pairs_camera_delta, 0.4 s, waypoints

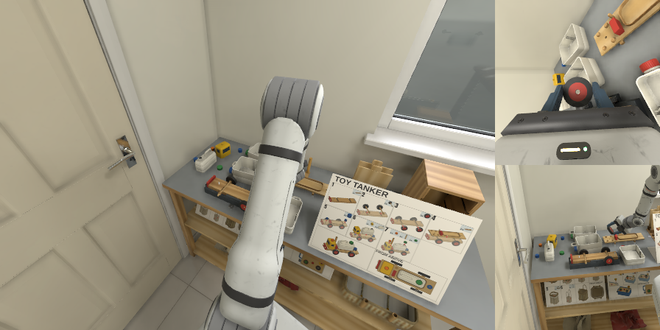R 105 12 932, -19 -7 98, 39 91 14, 56. Base. Head -51 39. Camera 1533, 0 -78 -63

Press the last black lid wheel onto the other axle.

position x=-52 y=+21 z=-26 rotation rx=-2.0 ry=+2.6 rz=+35.8 grip=-10 | base forward=+0 left=+0 turn_left=+0.0
